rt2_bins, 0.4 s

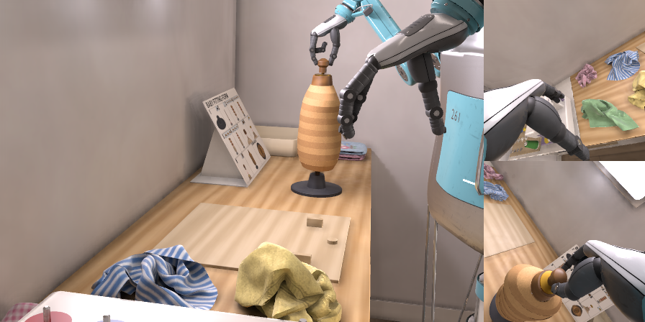R 220 -696 1181, 0 0 -100, 100 -6 0, 15, tips 15 26 125, 16 68 125, 6 44 70. L 409 319 1169, 0 0 -100, -100 0 0, 96, tips 15 12 123, 21 -106 124, 4 -106 125. Base. Camera 685 982 1289, -13 -96 -24, -99 13 2

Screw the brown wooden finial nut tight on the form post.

0 128 128 128 128 128 128 197 125 114 130 128 142 130 128 128 128 128 128 128 128 128 128 0 128 128 128 128 128 128 128 128 128 128 128 128
